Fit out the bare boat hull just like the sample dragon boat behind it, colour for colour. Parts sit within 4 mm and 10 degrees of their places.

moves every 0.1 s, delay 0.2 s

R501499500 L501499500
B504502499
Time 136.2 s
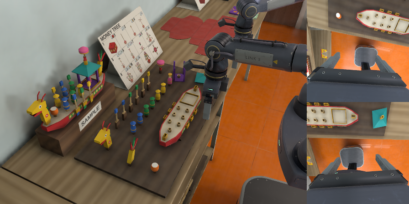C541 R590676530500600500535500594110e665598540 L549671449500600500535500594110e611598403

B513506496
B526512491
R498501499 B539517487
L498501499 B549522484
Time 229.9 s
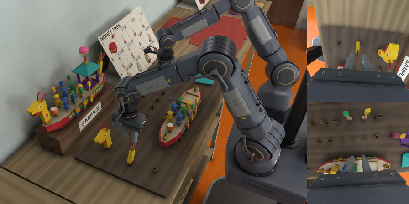C541 R511704523500600500545500589023e582613535 L480706443500600500411499545025e542604421

R462509535
R470507528
R480505519
R489502510
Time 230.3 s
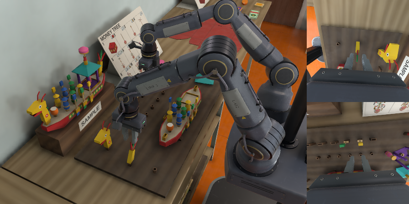C541 R495707539501600499545500590023e570626538 L480706443500600500411499545025e542604421

hold
hold
hold
hold
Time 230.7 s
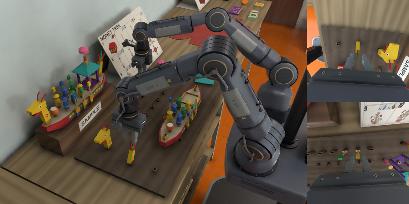C541 R489708544500600500545500589023e565633538 L480706443500600500411499545025e542604421

hold
R501508500
R501517500
R502518500
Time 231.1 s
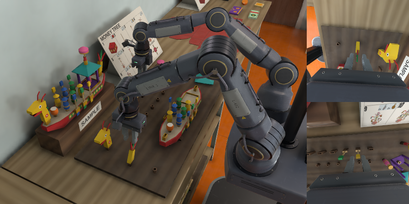C541 R489709544500600500545500589023e565633538 L480706443500600500411499545025e542604421

R501511500
R502505500
hold
hold
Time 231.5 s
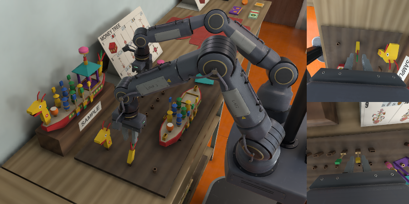C541 R489715544500600500545500589023e564635539 L480706443500600500411499545025e542604421

R501499500500500500488
hold
hold
hold
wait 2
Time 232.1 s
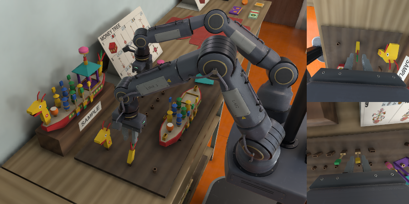C541 R489715544500600500545500589019e564635539 L480706443500600500411499545025e542604421

R501498500
R501493500500500500497
R501485500500500501497
R501475499500500501497
R502468498
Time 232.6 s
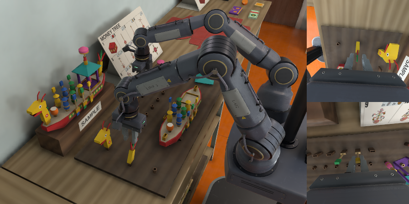C541 R489714544500600500545500589014e564635539 L480706443500600500411499545025e542604421

R507468489
R513474478
R520484463e514477492
R525493453500500499500e515477491
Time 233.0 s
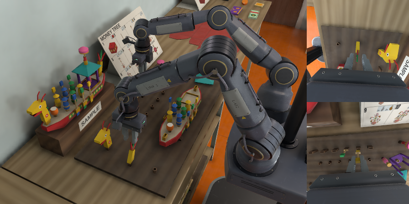C541 R490703542499600500545500589014e567629537 L480706443500600500411499545025e542604421

R528499449
R528500449
R527502449
R527504449
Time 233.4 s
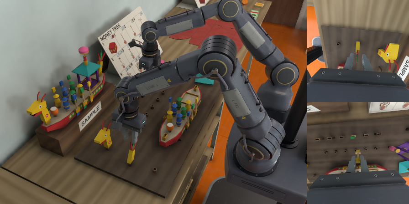C541 R499699524500600500545500589014e574619533 L480706443500600500411499545025e542604421

R526505452
R523505458
R517504470
R509502484
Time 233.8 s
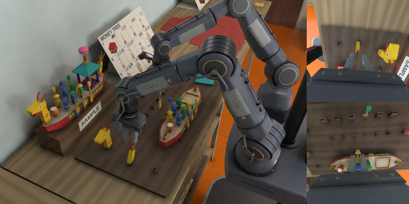C541 R509701503500600500545500589014e578612526 L480706443500600500411499545025e542604421

R504500495
hold
R501499500
R501499500
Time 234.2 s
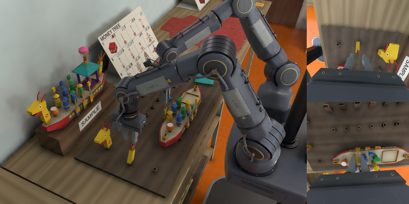C541 R514702494500600500545500589014e579611522 L480706443500600500411499545025e542604421

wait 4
R501499501
hold
hold
hold
R501501500
R501502501
R502504501
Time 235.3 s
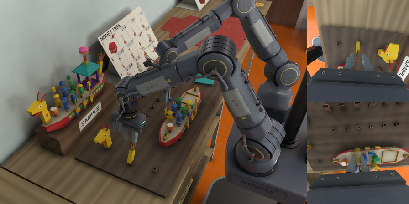C541 R514702494500600500545500589014e579611522 L480706443500600500411499545025e542604421

R502504500499501500500
R501505500
R501505500
R501505500
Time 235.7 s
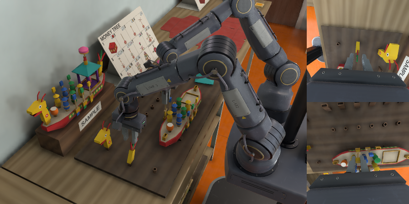C541 R514704494500600499545501589014e579611522 L480706443500600500411499545025e542604421

R502505500
R501505500
R501505500500500501497
R501505501
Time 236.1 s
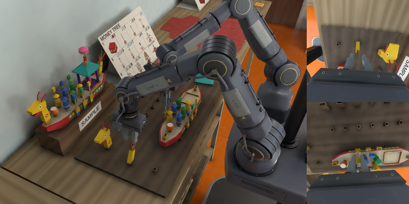C541 R514706494500600499545501589014e578612522 L480706443500600500411499545025e542604421

R501505501500500500497
R501505500500500500497
R501505500
R502505500500499500497
